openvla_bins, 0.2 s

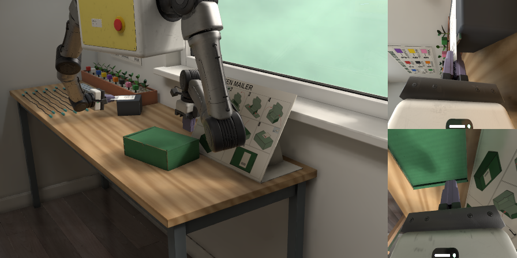R -19 -8 1661, -9 90 43, 69 -26 68, 0. L -403 -150 2297, 75 -13 65, -10 95 31, 3. Base. Camera 1421, -3 -95 -31

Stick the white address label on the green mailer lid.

128 128 128 128 128 128 1 128 128 128 128 128 128 0 128 128 128
